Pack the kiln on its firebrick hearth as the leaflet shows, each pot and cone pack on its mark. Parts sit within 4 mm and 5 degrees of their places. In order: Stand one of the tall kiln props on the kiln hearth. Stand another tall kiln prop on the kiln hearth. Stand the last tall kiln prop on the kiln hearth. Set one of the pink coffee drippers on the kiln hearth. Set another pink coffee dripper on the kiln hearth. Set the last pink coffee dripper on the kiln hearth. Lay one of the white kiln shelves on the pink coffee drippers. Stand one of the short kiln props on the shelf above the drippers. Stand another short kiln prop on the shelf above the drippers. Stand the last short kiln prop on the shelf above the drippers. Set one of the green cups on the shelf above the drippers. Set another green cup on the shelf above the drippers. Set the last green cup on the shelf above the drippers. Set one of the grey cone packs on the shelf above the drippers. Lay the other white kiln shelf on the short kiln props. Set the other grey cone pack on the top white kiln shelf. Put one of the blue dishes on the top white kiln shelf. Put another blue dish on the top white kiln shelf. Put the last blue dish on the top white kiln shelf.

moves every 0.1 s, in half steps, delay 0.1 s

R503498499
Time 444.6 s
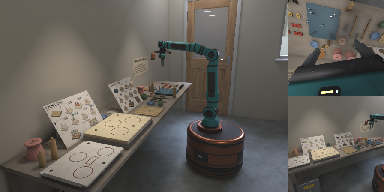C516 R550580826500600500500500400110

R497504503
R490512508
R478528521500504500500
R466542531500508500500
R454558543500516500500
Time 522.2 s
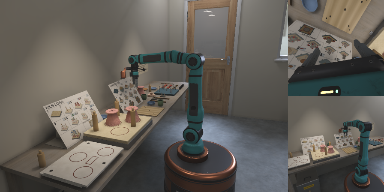C516 R476607707500600499524499403110

R506494641
R506494641
R506492641
R504492640
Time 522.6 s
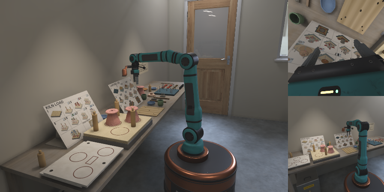C516 R476606730500600499524499403110

R505492639
R505494639
R505496639
R505498639
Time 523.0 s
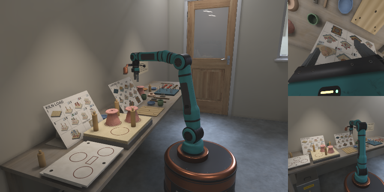C516 R477605754500600499524499403110

R507502639
R508506638
R508510638
R509516636
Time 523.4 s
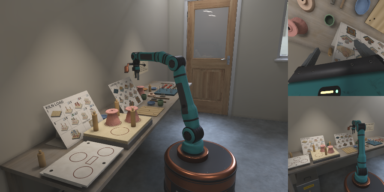C516 R478606778500600499524499403110

R511522635
R512528633
R514534634
R515540632
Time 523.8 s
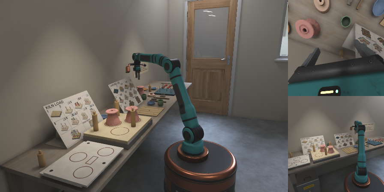C516 R479610801500600499524499403110

R516546628
R519552623
R518558616
R517564602
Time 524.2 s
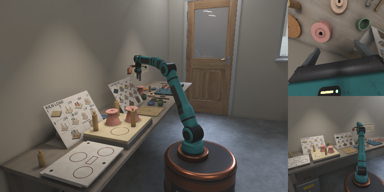C516 R481618823500600499524499403110

R515566584
R511564558
R508558536
R505548518
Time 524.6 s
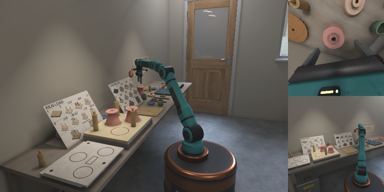C516 R484630837500600499524499403110

R502536505
R502520501
hold
hold
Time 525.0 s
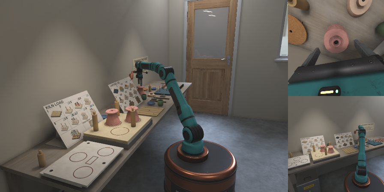C516 R484636838500600499524499403110

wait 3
R502496496
hold
hold
R502496496
hold
hold
R505510498
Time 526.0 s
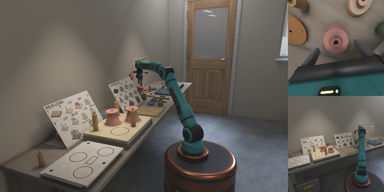C516 R484636838500600500524500403110

R505524498
R505542498
R503550497
R503546499
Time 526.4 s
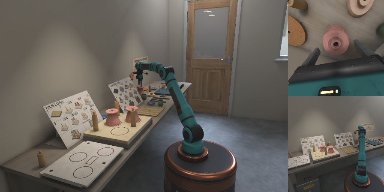C516 R484640838500600500524500403110

R503536499
R503520499
hold
hold
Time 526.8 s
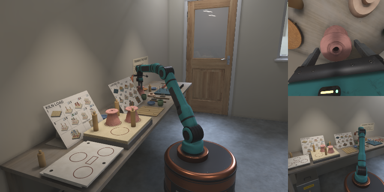C516 R484647838500600499524500403110

hold
R501496498500500500460
R501496498500500500460
R501496498502500501460
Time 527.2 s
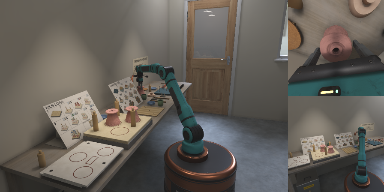C516 R484647838500600499524499403093

R501496498502500501490
R501496498500500500490
R501496498500500500490
hold
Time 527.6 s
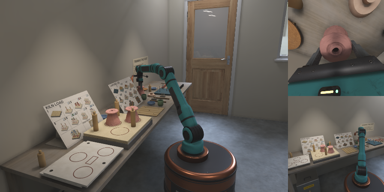C516 R484647838500600499524499403089

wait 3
R503482497
R504464495
R510442483
R518426466
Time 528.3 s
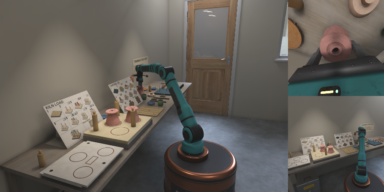C516 R484645838500600500524500403089

R529416441
R538412416
R543416396
R544424384
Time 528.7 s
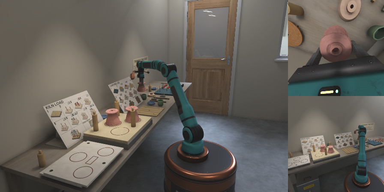C516 R489632828500600500524500403089

R543434377
R538438372
R534442368
R526444365500498500500
